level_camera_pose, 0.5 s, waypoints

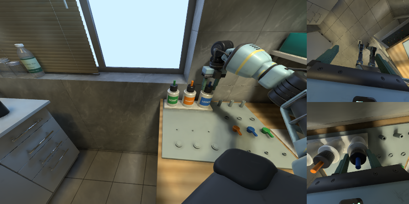R 322 308 556, 0 100 0, 100 0 3, 52. L -321 109 -24, 0 100 0, 84 0 54, 110. Base. Head -33 36. Camera 459, 0 59 80, 100 0 0
R580577389500600500600500503052 L420527244500600500584500554110 B500500500 E500500

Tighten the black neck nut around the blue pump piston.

R580577389500600500595500530041
